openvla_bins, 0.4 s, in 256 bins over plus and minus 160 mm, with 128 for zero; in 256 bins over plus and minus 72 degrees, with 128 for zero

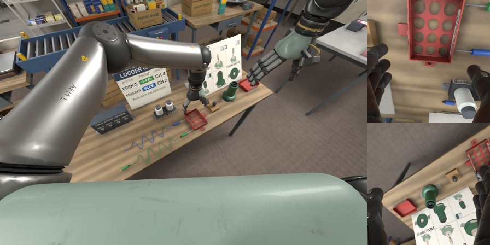R 322 -164 447, 0 52 86, -100 3 -2, 126, tips 0 -75 145, 23 74 147, 0 74 147, -23 74 147. L 61 -92 705, 3 50 87, -85 47 -24, 109, tips 0 65 145, 23 -62 147, 0 -62 147, -23 -62 147. Base. Camera 1443, 0 -52 -86

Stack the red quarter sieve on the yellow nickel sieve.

128 128 128 128 128 128 255 128 128 128 128 128 128 128 128 128 128 128 128 128 139 146 129 128 128 221 128 128 128 128 128 128 128 128 128 128 128 128 128 128 128
